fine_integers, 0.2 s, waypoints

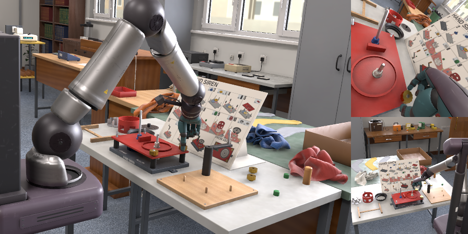R 572 140 64, 1 0 -100, 64 77 1, 21, tips 15 22 124, 15 72 125, 6 43 74, -10 40 65, -21 39 59. Base. Camera -333 -918 489, 61 75 -23, 78 -62 8
57228,13995,6371,10595,29472,81,2057,1537,2189,12411,1493,7159,12535,606,4331,7367,-962,3982,6545,-2108,3904,5947,0,0,0

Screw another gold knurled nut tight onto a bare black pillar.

57337,13893,6388,10621,29549,-26,2056,1580,2154,12406,1450,7140,12560,575,4344,7387,-964,3967,6522,-2107,3952,5854,-10,-13,7
